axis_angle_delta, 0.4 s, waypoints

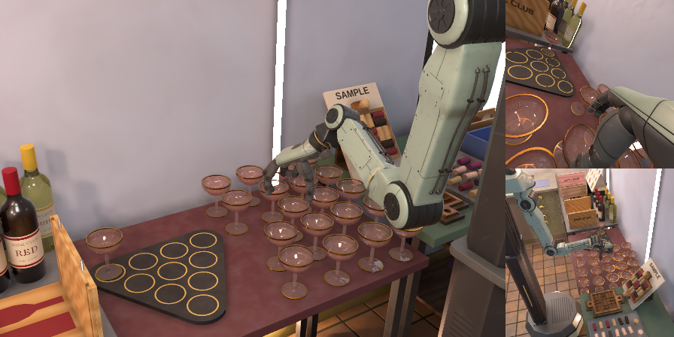R 567 5 887, 0 1 -100, 80 60 1, 95, tips 19 -1 148, 31 113 150, 8 113 150, -14 48 80. Base. Camera -546 779 1638, 77 -45 -45, -50 -87 2

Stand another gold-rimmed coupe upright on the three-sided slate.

position: -0.2 -1.6 -0.6; rotation: -0.88 0.44 -0.19 0.6; gripper: 9.5; thumb: 0.0 0.1 0.0; index: 0.0 0.0 0.0; middle: 0.0 0.0 0.0; ring: 0.0 0.0 0.0
